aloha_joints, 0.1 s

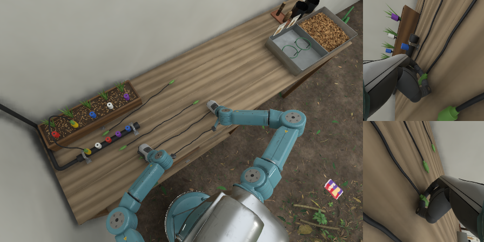R joints 53 92 -72 119 28 -58 58, 414 -527 -2, -8 -39 -92, 98 -20 0, 2, tips 18 34 105, 18 58 107, 7 44 64. L joints 78 -5 -90 79 26 -96 63, 520 -48 -2, 8 39 -92, -98 21 0, 2, tips 18 -35 105, 19 -58 107, 6 -44 64. Torso joints 267. Base. Camera 286 11 1047, 19 -31 -93, -75 -66 7
[1.355, -0.089, -1.577, 1.385, 0.460, -1.670, 1.106, 0.02, 0.018, -0.035, 0.105, 0.019, -0.058, 0.107, 0.006, -0.044, 0.064, 0.920, 1.607, -1.260, 2.071, 0.481, -1.006, 1.017, 0.02, 0.018, 0.034, 0.105, 0.018, 0.058, 0.107, 0.007, 0.044, 0.064, 0.267, 0.000, 0.000, 0.000]

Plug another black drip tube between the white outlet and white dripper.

[1.358, -0.092, -1.574, 1.383, 0.464, -1.673, 1.103, 0.00, 0.019, -0.046, 0.100, 0.021, -0.046, 0.100, 0.006, -0.045, 0.062, 0.923, 1.609, -1.256, 2.076, 0.487, -1.013, 1.012, 0.00, 0.020, 0.050, 0.096, 0.022, 0.041, 0.096, 0.007, 0.045, 0.063, 0.266, 0.000, 0.000, 0.000]
